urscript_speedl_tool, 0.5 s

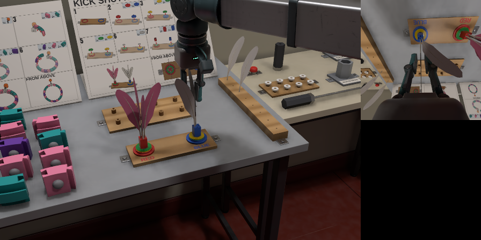R 15 467 855, -1 100 4, -94 0 -33, 17. Base. Camera 585, -1 53 85, 100 3 0

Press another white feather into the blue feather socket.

speedl(in_tool([-0.123, -0.055, -0.032, -0.02, 0.01, -0.58]), a=5)
rq_move(210)
set_base([0.000, 0.000, 0.000])
